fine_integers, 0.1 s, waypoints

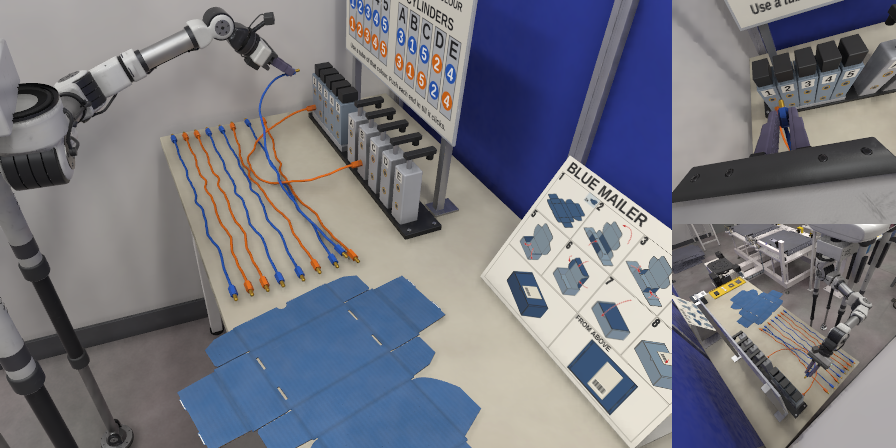R 808 435 200, 76 5 -65, 6 -100 0, 14. Base. Camera 447 -968 847, 26 73 -63, 94 -33 0
80833,43545,20049,-28279,-835,-12967,1450,0,0,0

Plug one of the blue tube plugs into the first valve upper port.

82823,46410,14701,-28739,-837,-12067,43,36,2,-2
